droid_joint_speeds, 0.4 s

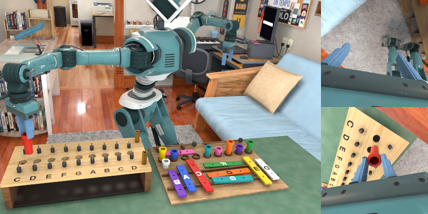R joints 87 129 -84 63 -89 94 -152, -22 -762 216, 2 0 -100, -100 6 -2, 31. L joints 29 112 -16 128 114 -89 29, 283 387 295, 0 0 -100, 0 -100 0, 110. Torso joints 395. Base. Camera 755 -1245 704, -44 80 -41, 86 51 6

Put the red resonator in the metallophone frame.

[0.06, -0.11, -0.14, -0.33, 0.00, -0.10, -0.22, 0.78, 0.00, 0.00, 0.00, 0.00, 0.00, 0.00, 0.00, 0.00, -0.001, 0.000, 0.000, 0.000]
